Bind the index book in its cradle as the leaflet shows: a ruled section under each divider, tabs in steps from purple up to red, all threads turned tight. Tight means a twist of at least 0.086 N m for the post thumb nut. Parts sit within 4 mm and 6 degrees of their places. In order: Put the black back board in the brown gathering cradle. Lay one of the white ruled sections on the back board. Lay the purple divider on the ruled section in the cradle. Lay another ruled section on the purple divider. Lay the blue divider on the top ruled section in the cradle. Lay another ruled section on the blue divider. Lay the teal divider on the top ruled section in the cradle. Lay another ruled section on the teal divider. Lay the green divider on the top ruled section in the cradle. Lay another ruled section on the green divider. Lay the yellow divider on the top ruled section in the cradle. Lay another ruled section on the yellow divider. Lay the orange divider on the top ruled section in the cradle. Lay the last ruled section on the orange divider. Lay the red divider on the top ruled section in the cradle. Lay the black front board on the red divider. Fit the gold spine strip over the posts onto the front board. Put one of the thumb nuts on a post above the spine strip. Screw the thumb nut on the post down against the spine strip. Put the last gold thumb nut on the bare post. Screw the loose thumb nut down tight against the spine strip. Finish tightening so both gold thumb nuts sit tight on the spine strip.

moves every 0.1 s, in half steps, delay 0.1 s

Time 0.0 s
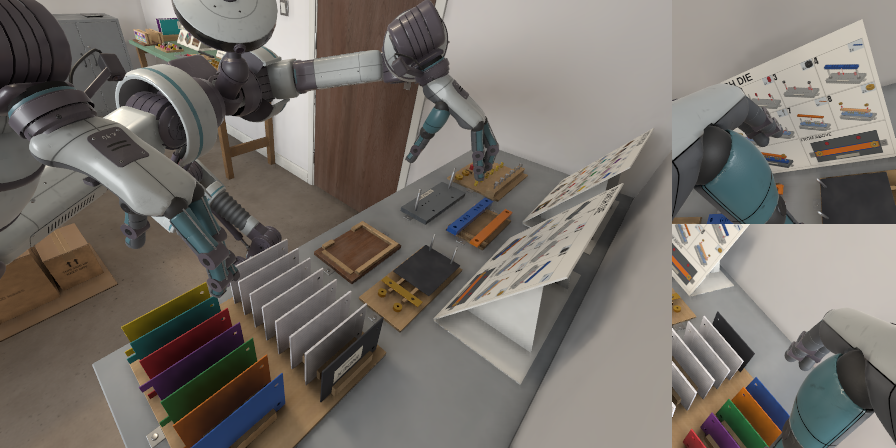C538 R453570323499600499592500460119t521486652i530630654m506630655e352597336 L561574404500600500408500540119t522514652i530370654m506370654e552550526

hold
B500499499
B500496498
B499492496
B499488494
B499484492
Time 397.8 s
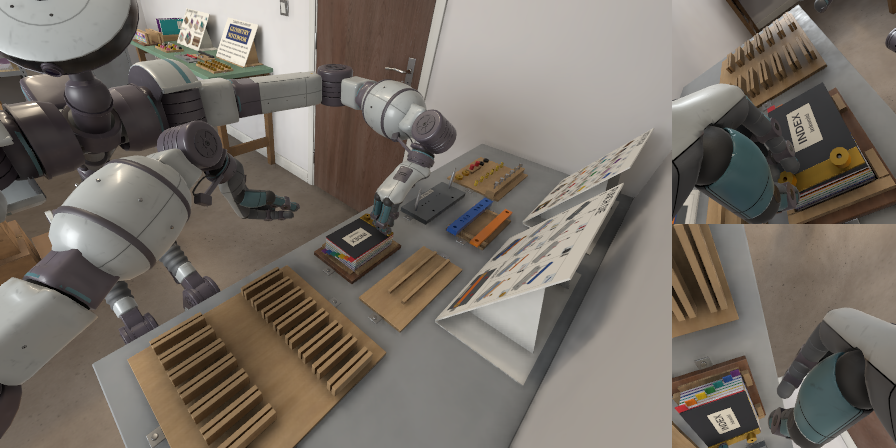C538 R478608404593532520462583541004t521541653i524576654m509554593e399592286 L539625416500600498577501564008t521458653i534429654m509430654e506571522

L499502498504598499500
L499500498506598498500e537490410
L499500498506592498500
L499500498504558499500
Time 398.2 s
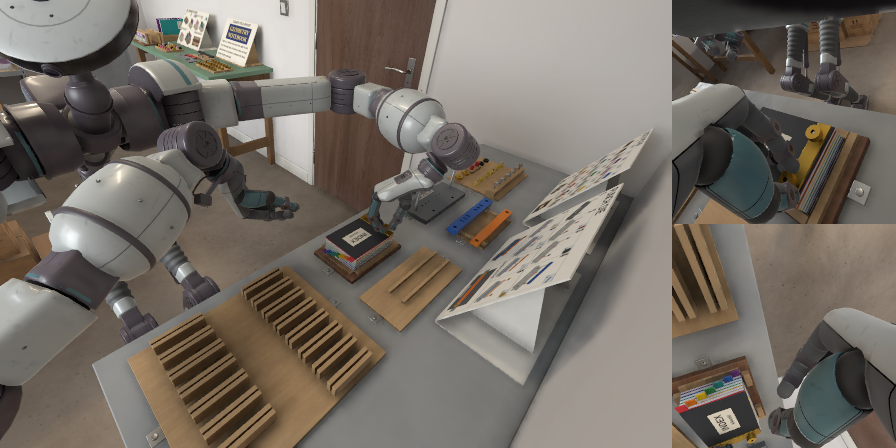C538 R478607404593532520462583541004t521541653i524576654m509554593e399592286 L539625416500600498600500496008t521458653i534429654m509430654e513569505

Lt502488496i499506498m500504499
hold
hold
L498500501503502498500t501491498i499505499m500502499
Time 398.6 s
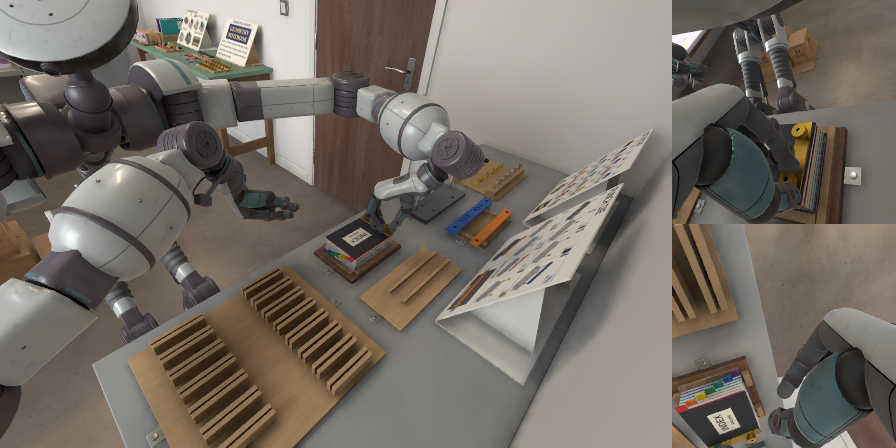C538 R478608404593532520462583541004t521541653i524576654m509554593e399592286 L539625416499600499598500479008t522458653i534429654m509431654e514569503

L498500501502504499500t500497500i499502500m500501500
Lt500501500i500499500m500499500
L500502500502490499500e497494507
L500502500502450499500i500499500m500498500
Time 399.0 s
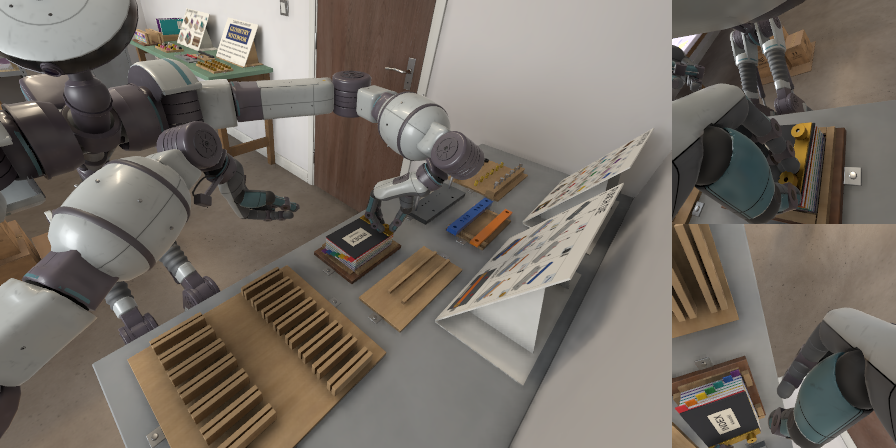C538 R478608404593532520462583541004t521541653i524576654m509554593e399592286 L539625416500600500598500478011t522460654i534428655m509430654e514569503

L501500502500412500500t500500499i500499500e476502566
L501498504498394501500t500502500i500497500m500497500
L501498504497388500500t500505500i500494500m500493500
L500500503497388500500t500505500i500494500m500492500e446508607
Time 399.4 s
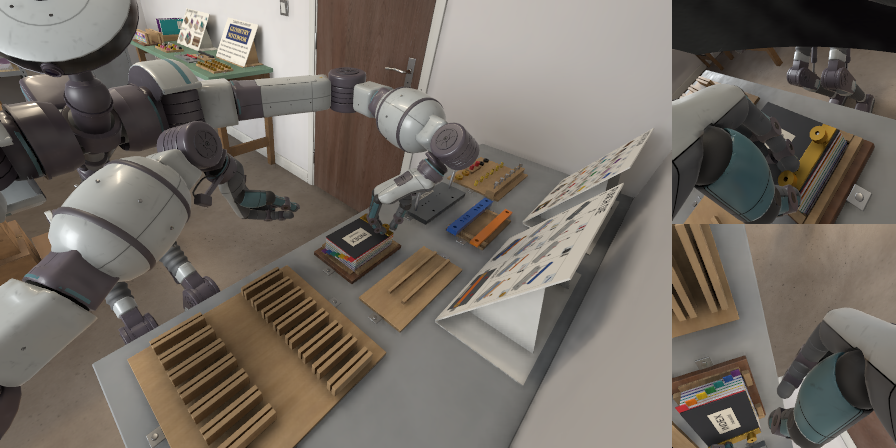C538 R478608404593532520462583541004t521541653i524576654m509554593e399592286 L539626416500600502591499542015t521462653i534425655m509427655e507570519

L501500502497390500500t500503500
L500498500494398499500t500499500i500499500
L500498503494406499500
L500498503496414498500
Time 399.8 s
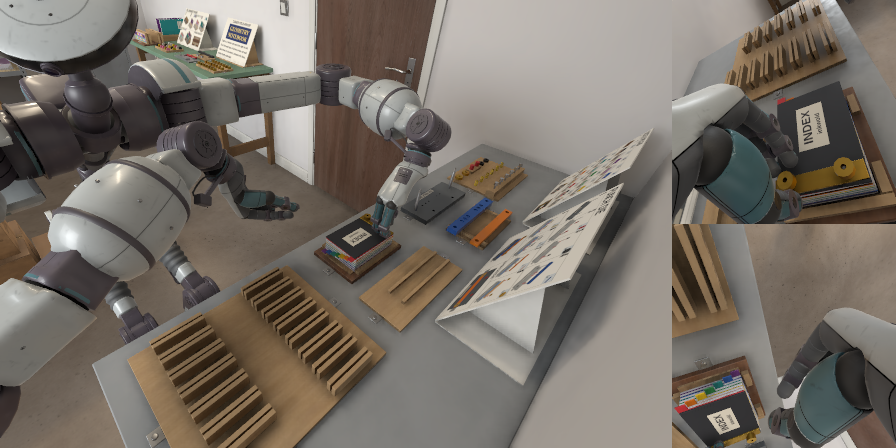C538 R478608404593532520462583541004t521541653i524576654m509554593e399592286 L539626416500600502534498594024t521465653i534420655m509420655e496572537

L500500500496422498500
L500500500496426498500
L500498500498428497500
L500498500498428497500
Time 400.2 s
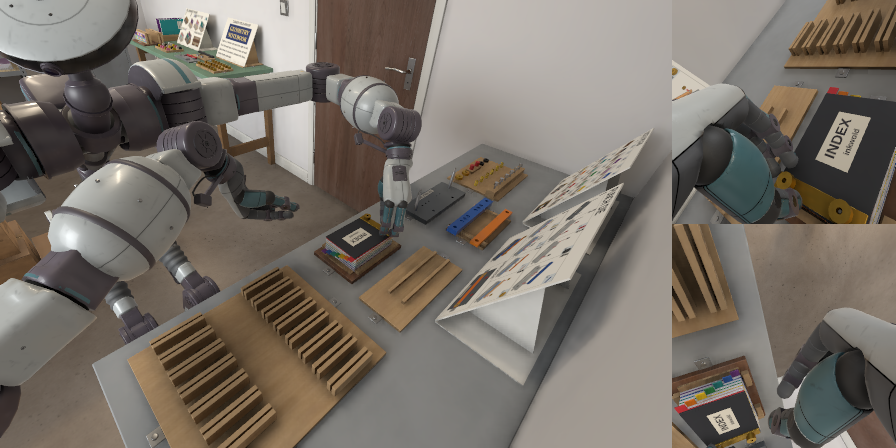C538 R478608404593532520462583541004t521541653i524576654m509554593e399592286 L539626416499600501483499599023t522464653i534421655m509420655e491573544

L500498500499428498500
L500498500499428498500
L500500500500426497500
Re501500502 L502500499500424497500e522488475
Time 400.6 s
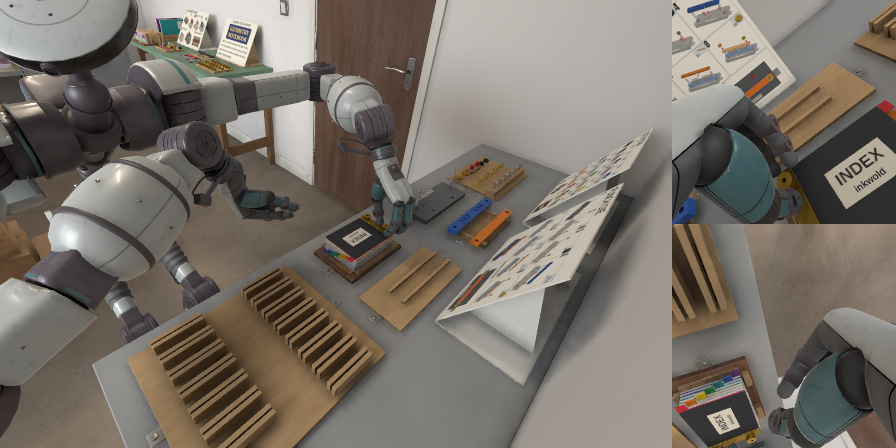C538 R478608404593532520462583541004t521541653i524576654m509554593e399592286 L539625416499600500430499571023t522464653i534421655m509420655e490573545

L502498499500418497500
L502496499500412497500
L500500500502404499500e558480422
L502500499503396498500
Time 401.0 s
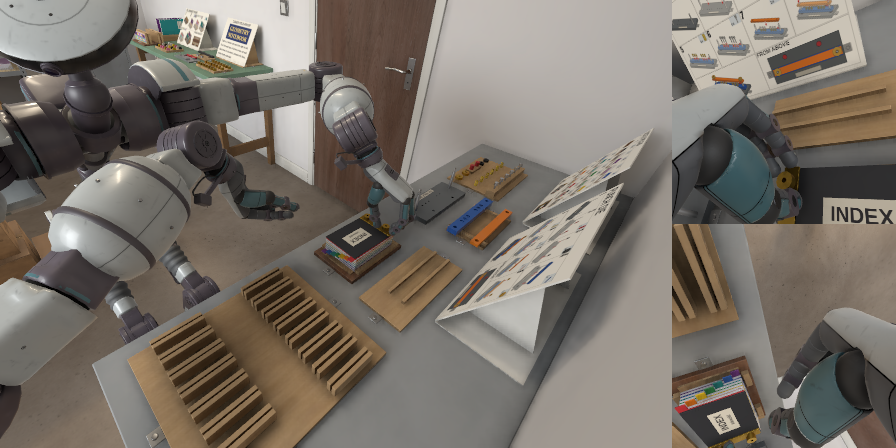C538 R478608404593532520462583541004t521541653i524576654m509554593e399592286 L539626416499600499401499516023t521464653i534421655m509420655e498570534

L503496498503392498500
L500498497504390499500e561482386
L499500498506398501500t500498500i499503500m500503500e550482394
L500496497506436498500t500495500i499505500m500506500
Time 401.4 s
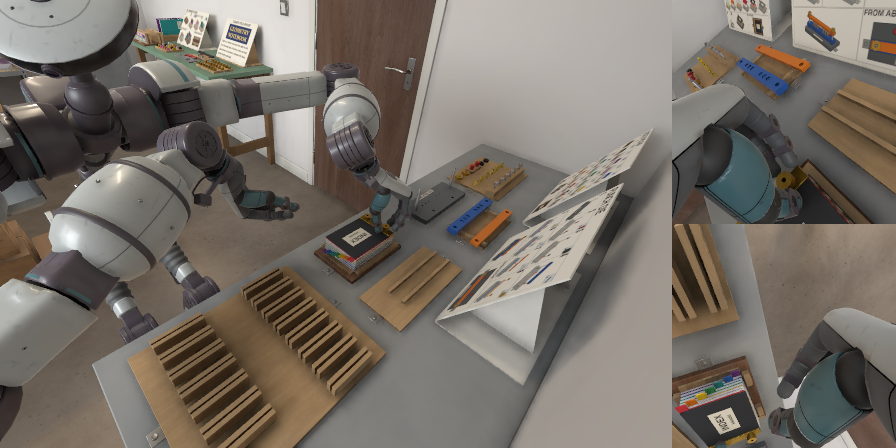C538 R478608404593532520462583541004t521541653i524576654m509554593e399592286 L539626416499600498420498440023t521464653i534421655m509420655e510567513

L502498499504476499500t500495500i500506500e512486465
Lt500495500i500506500m500506500
L498498501503502500500t500498500i500506500m500506500e501484494
Lt500501500i500506500m500501500
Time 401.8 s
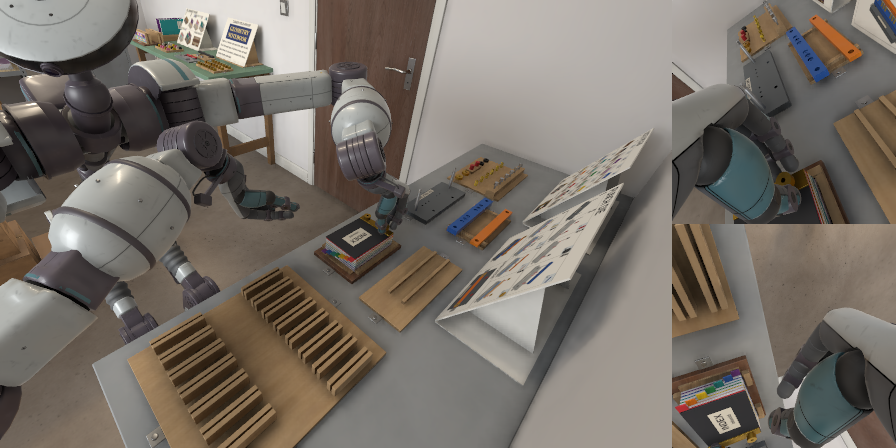C538 R478607404593532520463583541004t521541653i524576654m509554593e399592286 L539625416500600499433499426013t522460654i534427655m509426655e511565509

L502500499500500500500t500497499i500502499m500502499
Lt500492498i499503499m499504498
L500500500500512500500t501487497i499503498m499506497
L500500500500552500500t501487496i499504498
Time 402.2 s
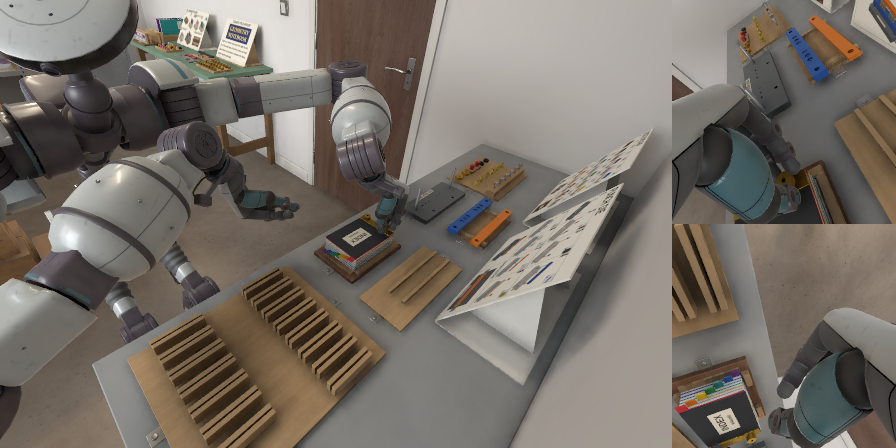C538 R478608404593532520462583541004t521541653i524576654m509554593e399592286 L539626416500600500431500427010t521459653i534429655m509428655e511564510

L500500500500592500500t501492498i499503499m500504498
L501498502499608498500t501492498i499503499e447516609
L501498502497610500500t501491498i499504499m500505498
L501500502497604500500t500489497
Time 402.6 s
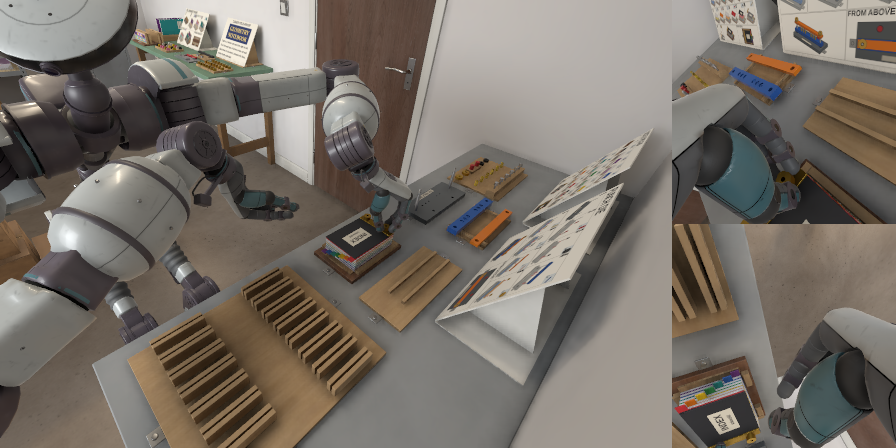C538 R478607404593532520462583541004t521541653i524576654m509554593e399592286 L539626416499600502401500485009t522458653i533430655m509428654e501567529

L501500502497598500500t500488496
L501498502496590501500
L503498500496582501500
L503500500496578501500i499505498
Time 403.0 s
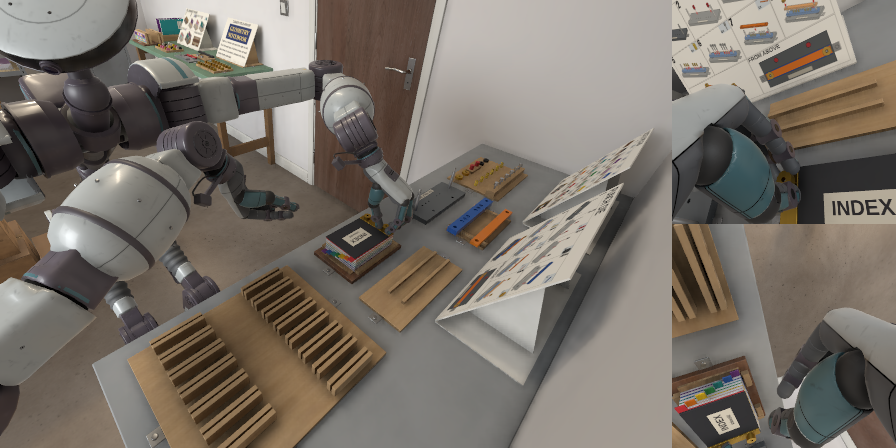C538 R478608404593532520462583541004t521541653i524576654m509554593e399592286 L538626416500600502416499554008t522458653i534430655m509429654e491572544

L503500500497574502500
L503498500497572502500
L502498499497572502500
L502500499498570501500
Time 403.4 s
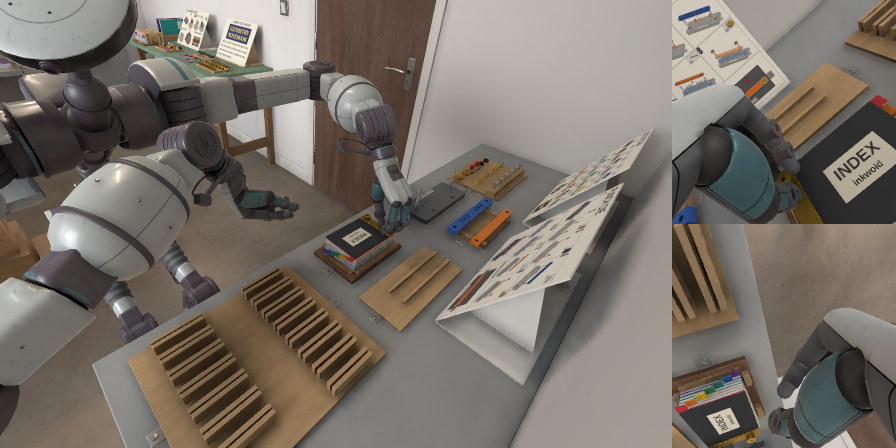C538 R478608404593532520462583541004t521541653i524576654m509554593e399592286 L539626416501600501457499590008t522458653i534430654m509429654e489573546

L503498498498570501500
Re502500499 L503498498500572503500e527488469
L500500497500576503500
L502498499501586502500t499489497
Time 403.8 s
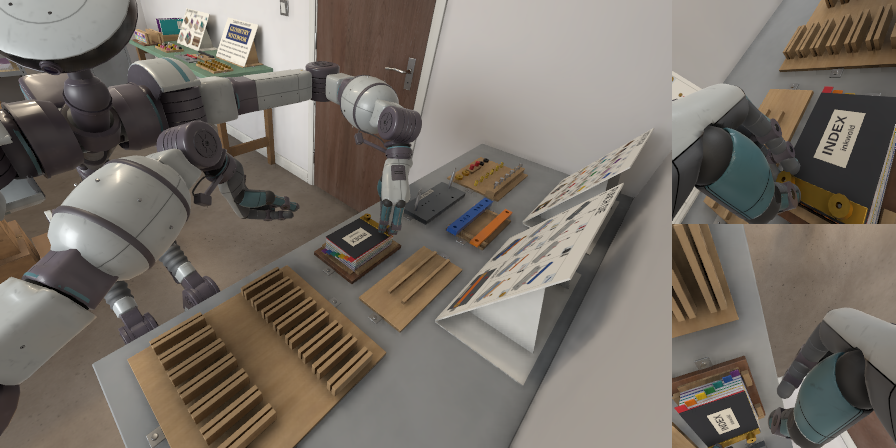C538 R478608404593532520462583541004t521541653i524576654m509554593e399592286 L539626417501600500508500600008t522458653i534430654m509429654e494571541

L502500496502592503500
L502500496502600503500e558484412
L500498497502608503500
L499498496503610500500e557484394
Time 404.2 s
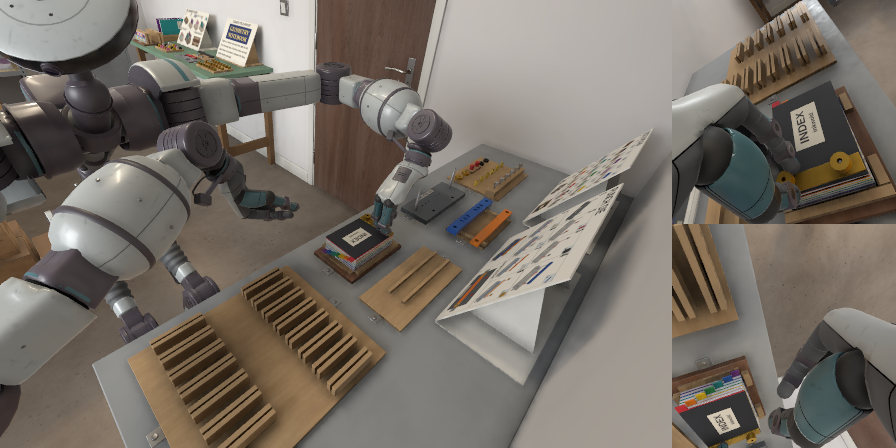C538 R478608404593532520462583541004t521541653i524576654m509554593e399592286 L539626417501600499565500576008t522458653i534430654m509429654e502569529

L499500496503610500500e550478394
L499498496506612501500e543474394
L499498496506598501500
L498498497506556501500
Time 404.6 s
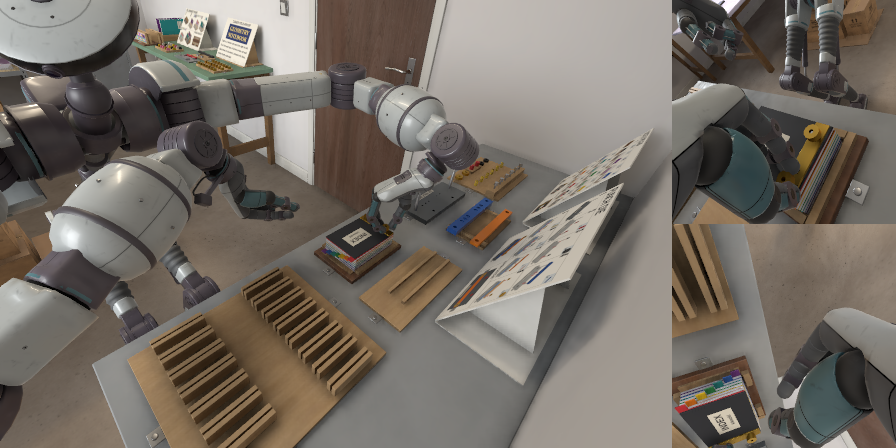C538 R478607404593532520462583541004t521541653i524576654m509554593e399592286 L539626416500600499600500494008t522458653i534430654m509429654e513565505

hold
hold
hold
L498498497500502500500t498493498i499503499m500503499
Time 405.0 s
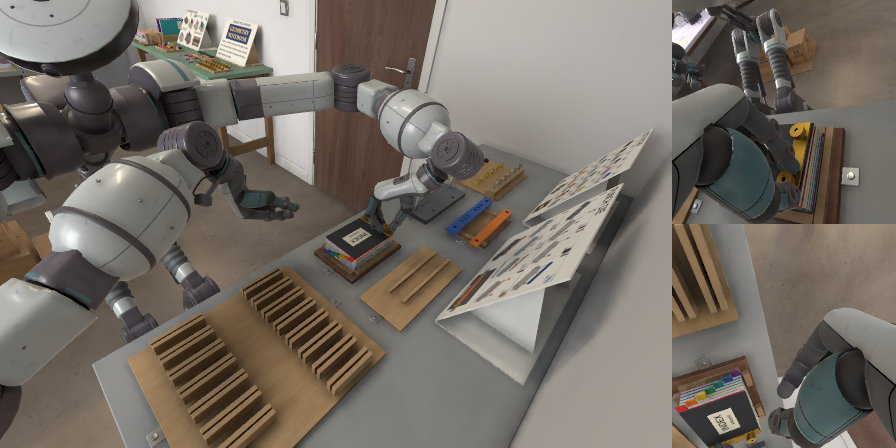C538 R478608404593532520462583541004t521541653i524576654m509554593e399592286 L539626416500600500598500479008t522458653i534430654m509429654e514565502

L498498497500504500500t500498500i500501500m500501500
L499498498500500500500t500501500i500499500m500499500
L499498498500490500500
L499500498500452500500t500501500i500499500m500499500e489496532
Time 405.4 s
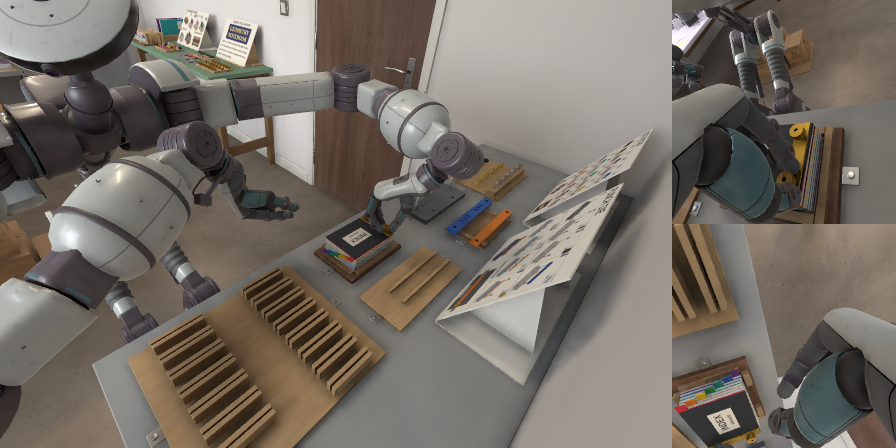C538 R478608404593532520462583541004t521541653i524576654m509554593e399592286 L539625416500600500598500479011t523459653i534428655m509428655e514565503

L499500498500412500500i500499500m500499500
L500498503500392500500t500503500i500497500m500496500
L500500503498388501500t499505499i499493499m500493500e455514603
L498500501496388501500t499505499i499492499
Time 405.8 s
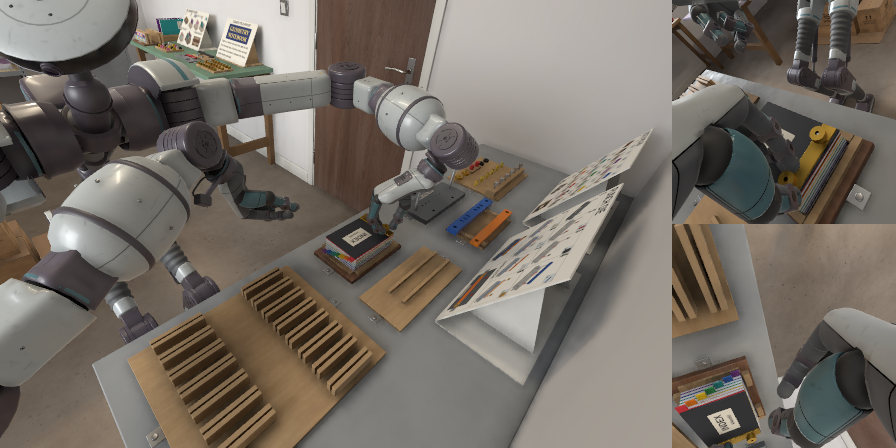C538 R478608404593532520462583541004t521541653i524576654m509554593e399592286 L539626416501600502591499542016t522462654i534426655m509425654e507567519

L498498501496390501500t499502500i500496500
L500498503497398500500t500499500e445514592
L500498503496406498500
L500498500496414498500t500499500
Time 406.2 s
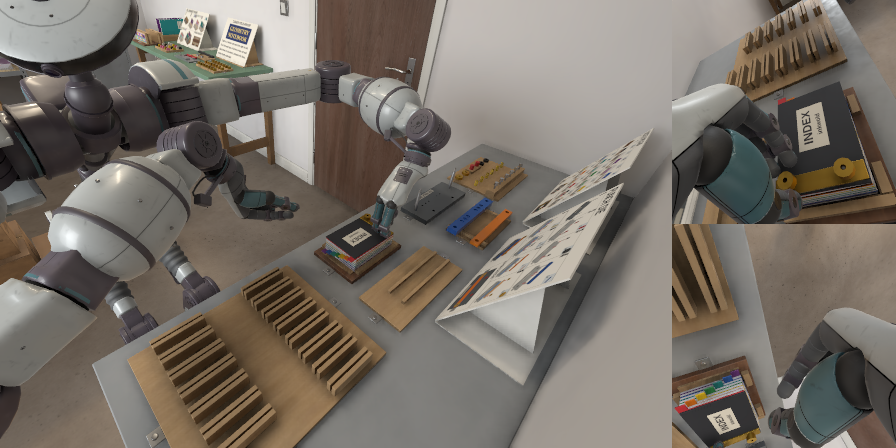C538 R478607404593532520462583541004t521541653i524576654m509554593e399592286 L539626416500600502542498591024t522465653i534420654m509421655e499569534

L500500500494422499500
L500500500496428498500
L498500501498428497500
L499498498499428498500
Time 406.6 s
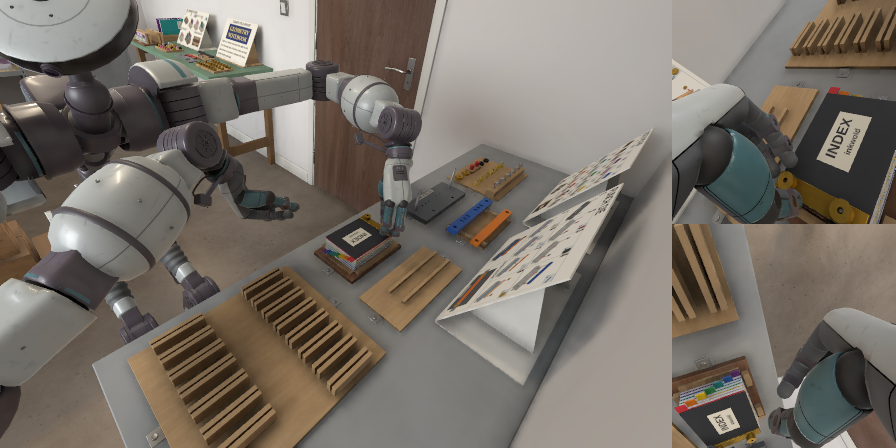C538 R478608404593532520462583541004t521541653i524576654m509554593e399592286 L539625416499600501477499597023t522464653i534420654m509420655e490572546

L499500498499428498500
L500500500499428498500
Re501500502 L500500500499426498500e509490489
L500500500500424497500
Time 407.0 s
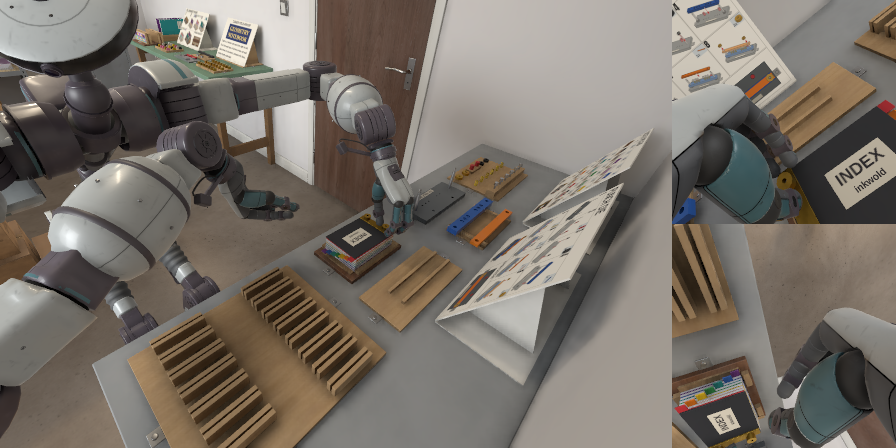C538 R478608404593532520462583541004t521541653i524576654m509554593e399592286 L539625416499600500430499571023t522464653i534420654m509420655e490572545

L500498500500420497500
L499502498502414499500
L500500497502408499500e553470423
L502500499502400499500
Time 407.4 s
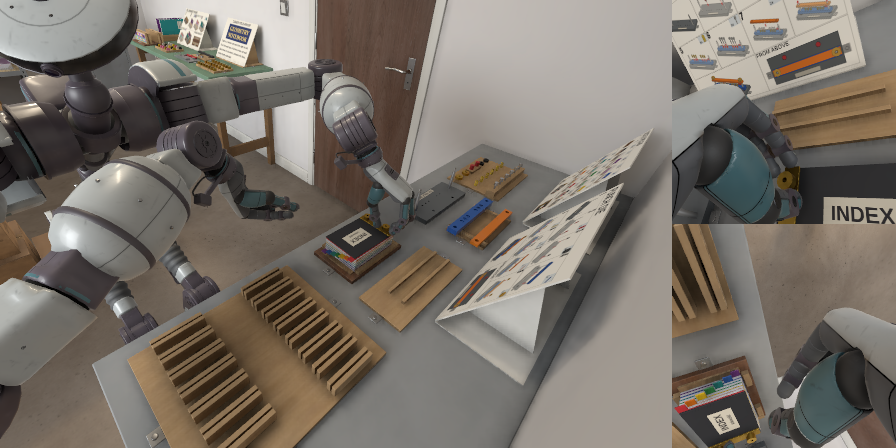C538 R478608404593532520462583541004t521541653i524576654m509554593e399592286 L539626416499600499402499517023t522464653i534420654m509420655e498568535

L502498499504392499500e564464386
L499500498506388501500
L500498497504396499500t500499500i500501500m500502500e550476387
L500500497506434498500t500496500i500505500m500505500
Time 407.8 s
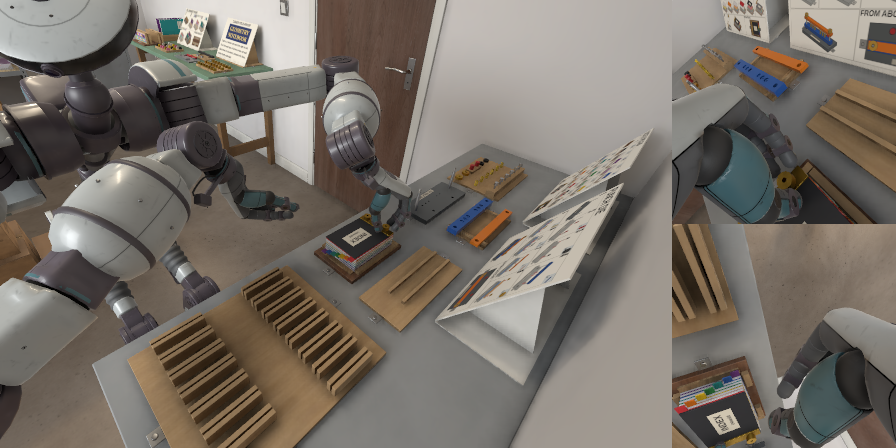C538 R478608404593532520462583541004t521541653i524576654m509554593e399592286 L539625416499600498419498442023t522464653i534420654m509420655e510562513

L500498500504472499500e512482465
L500500503503494500500t500496500i500505500m500505500
Lt500496500i500505500m500505500e499484496
L500500500t500496500i500505500m500505500
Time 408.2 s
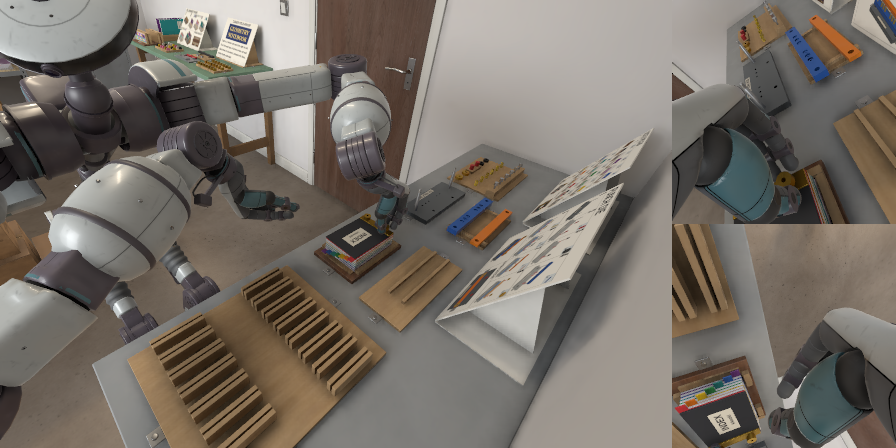C538 R478608404593532520462583541004t521541653i524576654m509554593e399592286 L539625416500600499432500426014t522460653i534426655m509426655e511559509

Lt499501500i500505500m500505500
Lm500500499
L500500500500510500500t500495499i499502499m500503498
L500500500500546500500t501489497i499503498m500504497
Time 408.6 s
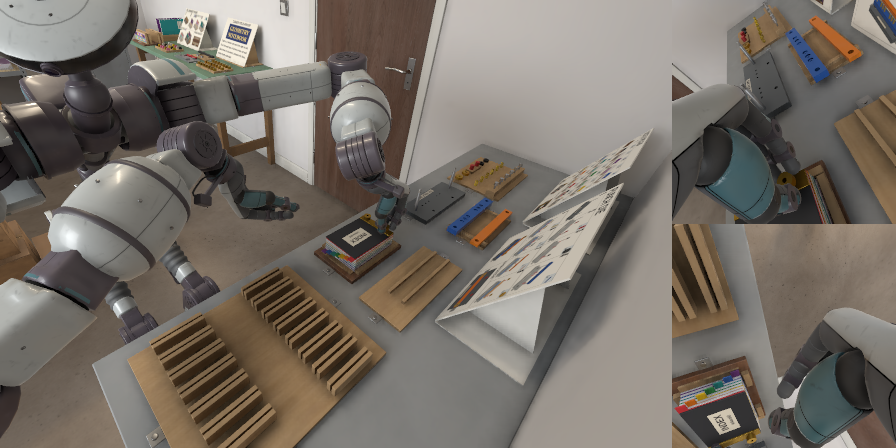C538 R478608404593532520462583541004t521541653i524576654m509554593e399592286 L539625416500600500432500427011t521461653i534430655m509428655e511559509

L500500500500584500500t501487497m500506498
L500500500500602500500i499504499
L501498502499606498500t501488497i499504499
L501500502497602500500m499506497
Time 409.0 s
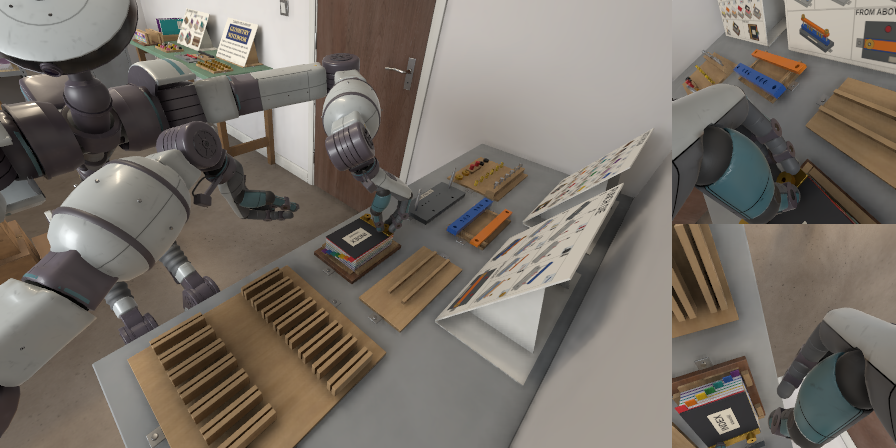C538 R478607404593532520462583541004t521541653i524576654m509554593e399592286 L539626416499600501402500480009t522458653i534430654m509428655e502565528

L501500502497596500500
L501500502497590500500
L501500502496582501500
L503500500496578501500
